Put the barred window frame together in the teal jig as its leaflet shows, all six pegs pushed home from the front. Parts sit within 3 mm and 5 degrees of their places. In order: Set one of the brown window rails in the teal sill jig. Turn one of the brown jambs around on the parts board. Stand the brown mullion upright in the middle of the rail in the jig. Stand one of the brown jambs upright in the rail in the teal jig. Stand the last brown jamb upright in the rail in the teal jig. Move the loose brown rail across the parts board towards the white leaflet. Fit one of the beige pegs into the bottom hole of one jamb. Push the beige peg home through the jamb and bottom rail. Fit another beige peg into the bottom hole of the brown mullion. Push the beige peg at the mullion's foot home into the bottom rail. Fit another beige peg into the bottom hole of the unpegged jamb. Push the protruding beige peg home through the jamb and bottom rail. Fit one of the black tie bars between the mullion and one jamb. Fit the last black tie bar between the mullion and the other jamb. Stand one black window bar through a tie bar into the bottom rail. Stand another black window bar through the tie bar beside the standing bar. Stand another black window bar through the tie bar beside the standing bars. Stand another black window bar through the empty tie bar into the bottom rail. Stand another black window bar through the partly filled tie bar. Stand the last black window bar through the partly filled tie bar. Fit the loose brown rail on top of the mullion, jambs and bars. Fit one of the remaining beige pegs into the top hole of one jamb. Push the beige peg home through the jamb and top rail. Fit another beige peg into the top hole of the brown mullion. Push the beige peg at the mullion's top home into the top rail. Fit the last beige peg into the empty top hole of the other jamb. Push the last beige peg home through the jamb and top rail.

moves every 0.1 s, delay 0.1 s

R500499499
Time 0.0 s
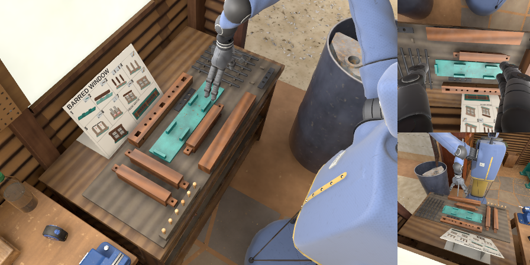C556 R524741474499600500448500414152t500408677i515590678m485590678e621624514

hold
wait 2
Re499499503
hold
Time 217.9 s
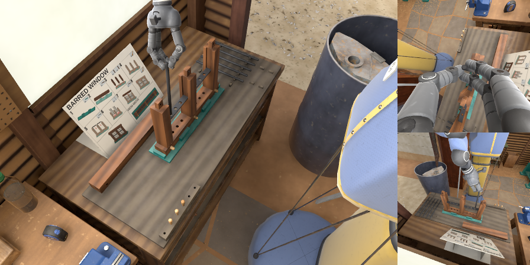C556 R476692448506584446407525529000t500490676i515512678m485500673e573606531

R501502498
R501503498
R501502499
hold
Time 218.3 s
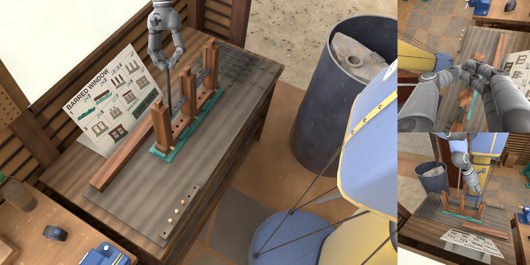C556 R476694448506584446407525528000t500490676i515512678m485500673e573607531

hold
hold
R499508497
R497520497
R495533496e491518495
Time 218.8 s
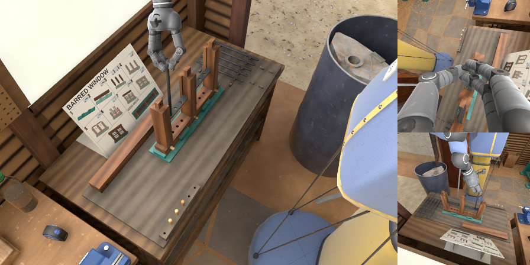C556 R476695448506584446407525529000t500490676i515512678m485500673e573608531

R494541497e490520494
R496543497e493523494
R497539497e493523495
R500529497500500501500e496517496
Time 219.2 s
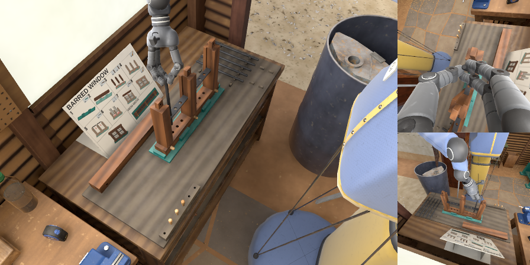C556 R473712447506584446407525528000t500490676i515512678m485500673e569616529

R500517498e497511498
R501507499e499505499
hold
hold
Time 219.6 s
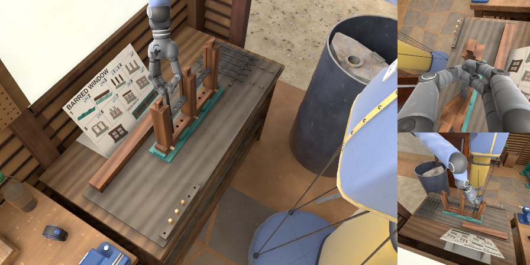C556 R473723447507584446407525528000t500490676i515512678m485500673e568622528

hold
R500498498
R500500498
R500503498
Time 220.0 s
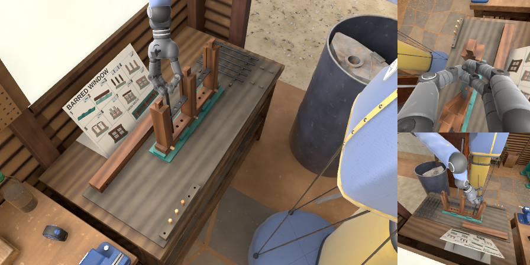C556 R473723447506584446407525528000t500490676i515512678m485500673e568621528

R501504498
R501504499
R501503499
R501502498
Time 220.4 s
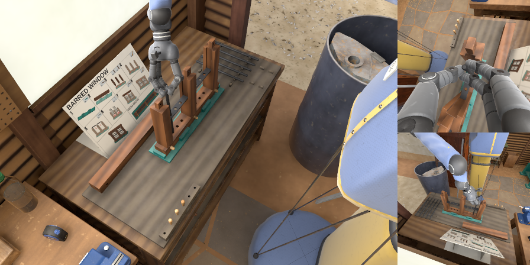C556 R473725447506584446407525528000t500490676i515512678m485500673e568623527

R502503498
R502503499
R501503499
R501502499
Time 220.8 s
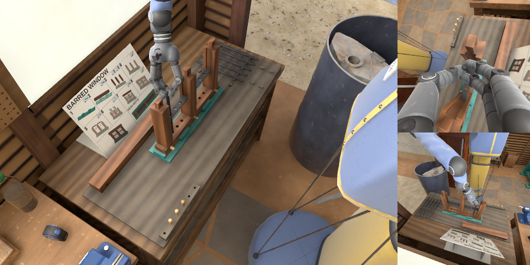C556 R473727447506584446407525528000t500490676i515512678m485500673e568624527

R502502498
R502502499
R501502499
R501501499
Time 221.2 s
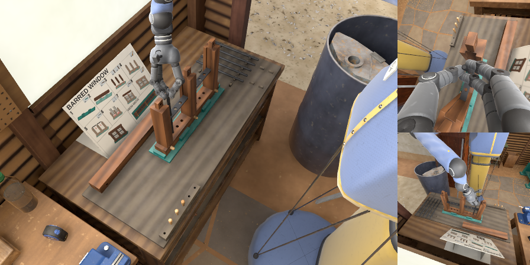C556 R474729447506584446407525528000t500490676i515512678m485500673e568625527

R501501498
R500501499
R500501499
R501498498
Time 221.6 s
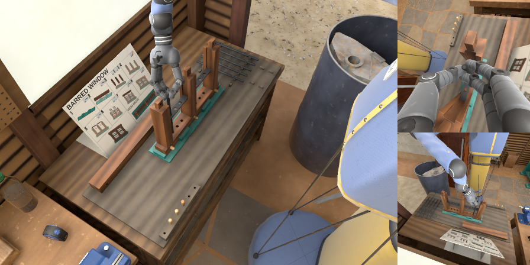C556 R473729447506584446407525528000t500490676i515512678m485500673e568625527

hold
hold
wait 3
Rt500512495i500480490m500495497
Rt500503499i500494498m500498500
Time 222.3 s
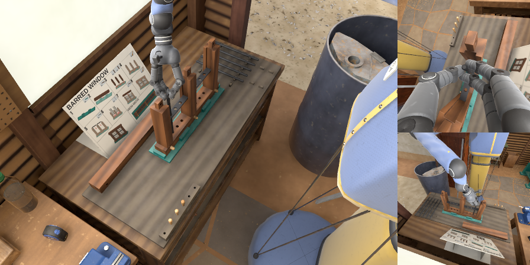C556 R474729447506584446407525528000t500490676i515512678m485500673e568625527

Rt500499500i500501500m500501500
Rt500498500i500502500m500502500
Rt500497500i500502500m500503500
Rt500496499i500503499m500506500
